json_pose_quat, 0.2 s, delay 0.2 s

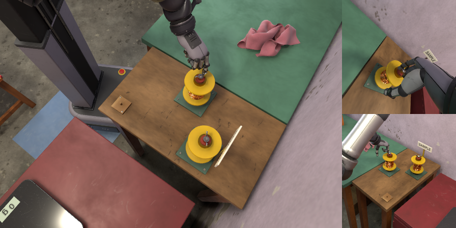R 498 -201 145, 0 0 -100, 72 -69 0, 42, tips 13 2 104, 13 77 106, 5 37 62, -8 34 55. Base. Camera 466 -582 703, -3 36 -93, 99 12 1
{"arm": {"position": [0.498, -0.201, 0.145], "rotation": [0.000, -0.921, -0.391, -0.001], "gripper": 0.042, "thumb": [0.013, 0.002, 0.104], "index": [0.013, 0.077, 0.106], "middle": [0.005, 0.037, 0.062], "ring": [-0.008, 0.034, 0.055]}, "base": [0.000, 0.000, 0.000]}

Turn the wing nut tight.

{"arm": {"position": [0.509, -0.222, 0.144], "rotation": [0.001, -0.920, -0.391, 0.000], "gripper": 0.046, "thumb": [0.013, 0.003, 0.104], "index": [0.014, 0.085, 0.105]}}
